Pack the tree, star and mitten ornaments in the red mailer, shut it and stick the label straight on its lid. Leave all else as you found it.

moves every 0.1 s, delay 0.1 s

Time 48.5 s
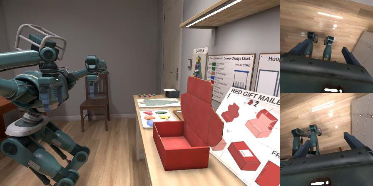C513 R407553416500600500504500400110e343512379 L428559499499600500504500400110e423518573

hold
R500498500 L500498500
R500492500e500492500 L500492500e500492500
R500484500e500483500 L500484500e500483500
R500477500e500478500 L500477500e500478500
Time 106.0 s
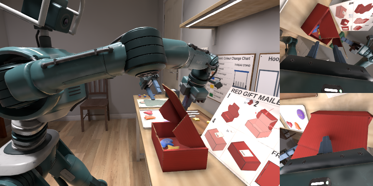C513 R543555405479591535526540412000e502499333 L522546441533562429553425459046e448526527

L501484496469494517500
L501484496470495516504
L501487497475496514500
L501491498482497510500
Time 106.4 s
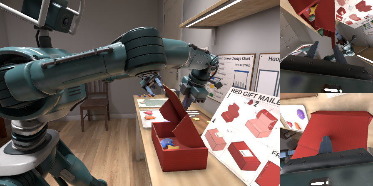C513 R543555405479591535526540412000e502499333 L523539440528533410573431497050e444533527

L501495499491499505500
L500498499497500502500e500499500
Le501497500
hold
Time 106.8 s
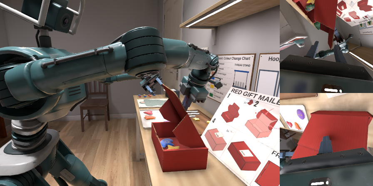C513 R543555405479591535526540412000e502499333 L523537440527524407577437506050e443535527

hold
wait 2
L499501500
hold
L500500500
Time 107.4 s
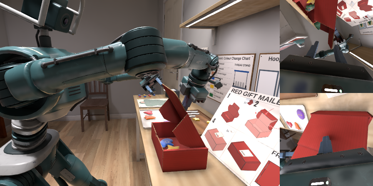C513 R543555405479591535526540412000e502499333 L523538440527524407577437506050e443535527

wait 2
L507498492499499503494
L514496484499499507488
L517495480500499509500
L517495480500499508491
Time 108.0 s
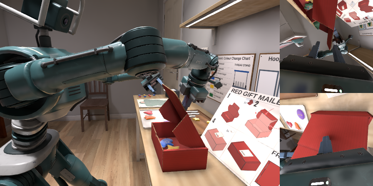C513 R543555405479591535526540412000e502499333 L526537436527524407580441507038e447535525

L514498480499499505500
L509502480499499502492
L506504481
L505504483
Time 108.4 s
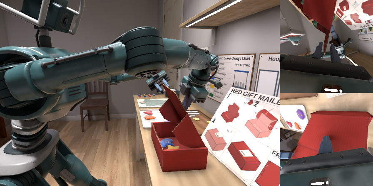C513 R543555405479591535526540412000e502499333 L532536428525526407585448508022e456535520

L503503489
hold
hold
L500500500500500500478
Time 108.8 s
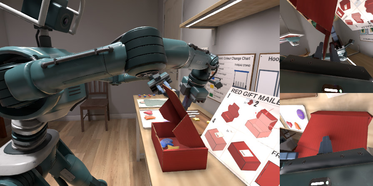C513 R543555405479591535526540412000e502499333 L533537423526526407585447509022e459536517

hold
hold
hold
hold
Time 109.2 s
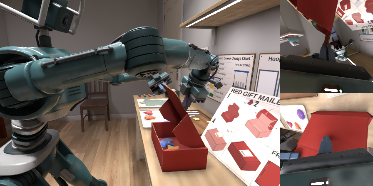C513 R543555405479591535526540412000e502499333 L533537423525526407585448508003e459536517

hold
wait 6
L501499501e500496501
hold
hold
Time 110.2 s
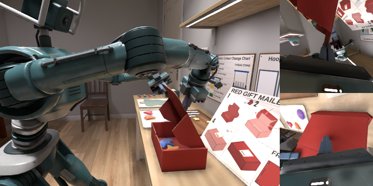C513 R544555405479591535526540412000e502499333 L533537423525526407585448508002e459535517

hold
R499501500501498501500 L498502500501499493500
R498502500501496500500 L495505500502499486500
R497502500501494499500 L493507499502500480500
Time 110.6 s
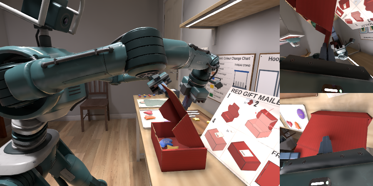C513 R543555405478591536527541413000e502499333 L532538423527525407581442508002e458535518

R498502500501494498500 L492509499503500476500
R498503499502493498500 L492510499503500472500
R498503499502493498500 L492511499503500469500
R498502500502492497500 L492511499503500467500
